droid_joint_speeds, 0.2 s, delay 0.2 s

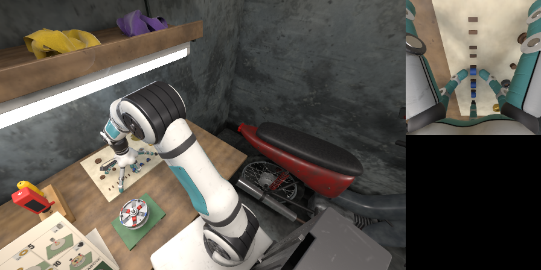R joints -16 31 103 0 46 58, 573 144 29, 0 0 -100, 73 -68 0, 155, tips 0 -119 127, 111 -37 129, 12 17 147, -69 95 129, -20 -6 147. Torso joints 632. Base. Camera 7 138 730, 56 -43 -71, -61 -79 0

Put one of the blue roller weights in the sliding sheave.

[0.00, 0.00, 0.00, 0.00, 0.00, 0.00, 0.05, 0.000, 0.000, 0.000, 0.000, 0.000, 0.000, -0.017, -0.019, -0.009, 0.000, 0.000, 0.000, 0.024, 0.009, -0.009, 0.000, 0.000, 0.000, 0.00]
